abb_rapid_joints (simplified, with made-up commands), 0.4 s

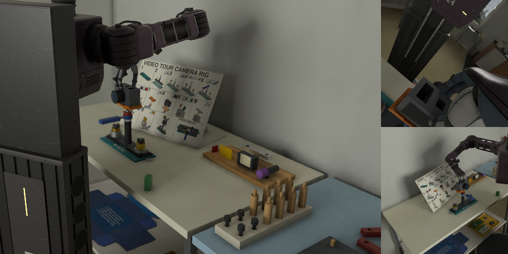R joints 99 25 -109 96 138 -75 -93, 377 -8 243, -6 -1 -100, -88 47 4, 40, tips 13 14 105, 19 66 105, 5 66 105, -9 36 47, -18 35 43. Torso joints 674. Base. Camera -940 -761 636, 88 33 -34, 37 -93 3
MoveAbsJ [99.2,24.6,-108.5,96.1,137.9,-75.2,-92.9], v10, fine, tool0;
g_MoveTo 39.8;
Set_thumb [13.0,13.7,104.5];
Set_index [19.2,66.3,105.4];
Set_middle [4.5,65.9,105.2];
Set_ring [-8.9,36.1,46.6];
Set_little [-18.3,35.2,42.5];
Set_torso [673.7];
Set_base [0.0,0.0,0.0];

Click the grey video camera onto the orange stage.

MoveAbsJ [99.3,24.6,-108.5,96.1,138.1,-75.3,-92.9], v10, fine, tool0;
g_MoveTo 61.8;
Set_thumb [13.0,1.3,103.7];
Set_index [19.3,76.2,105.3];
Set_middle [4.5,75.6,105.0];
Set_ring [-8.9,34.1,51.6];
Set_little [-17.3,32.2,45.5];
